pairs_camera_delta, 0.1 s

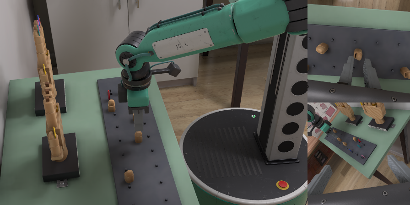R -63 -395 1351, -23 93 -28, -80 -2 61, 110. L -39 50 1107, 1 79 62, 9 61 -78, 20. Base. Camera 787, 0 -79 -62

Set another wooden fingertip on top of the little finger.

R: position x=+0 y=+0 z=+0 | L: position x=+0 y=+2 z=+2 rotation rx=+0.0 ry=+0.1 rz=+0.0 | base forward=+0 left=+0 turn_left=+0.0
